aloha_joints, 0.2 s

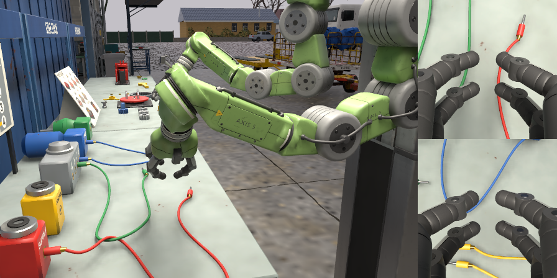R joints 51 -14 83 52 79 -123 80, 495 -479 199, 62 16 -77, 25 -97 0, 16, tips 18 -16 147, 18 16 146, -18 16 147, -18 -16 147. L joints 5 -8 68 54 98 -139 66, 525 70 142, 4 -66 -75, -100 -3 -3, 16, tips 18 16 147, 18 -16 147, -18 -16 146, -18 16 147. Torso joints 734. Base. Camera 601 823 427, -21 -94 -28, -98 22 -1
[0.090, -0.137, 1.183, 0.941, 1.705, -2.428, 1.146, 0.13, 0.018, 0.016, 0.147, 0.018, -0.016, 0.147, -0.018, -0.016, 0.146, -0.018, 0.016, 0.147, 0.896, -0.243, 1.443, 0.903, 1.379, -2.148, 1.396, 0.12, 0.018, -0.016, 0.147, 0.018, 0.016, 0.146, -0.018, 0.016, 0.147, -0.018, -0.016, 0.147, 0.734, 0.000, 0.000, 0.000]

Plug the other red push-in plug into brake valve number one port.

[0.034, -0.089, 1.241, 0.789, 1.834, -2.603, 1.146, 0.12, 0.018, 0.016, 0.147, 0.018, -0.016, 0.147, -0.018, -0.016, 0.147, -0.018, 0.016, 0.147, 0.896, -0.243, 1.443, 0.903, 1.379, -2.148, 1.396, 0.12, 0.018, -0.016, 0.147, 0.018, 0.016, 0.146, -0.018, 0.017, 0.147, -0.018, -0.016, 0.147, 0.734, 0.000, 0.000, 0.000]
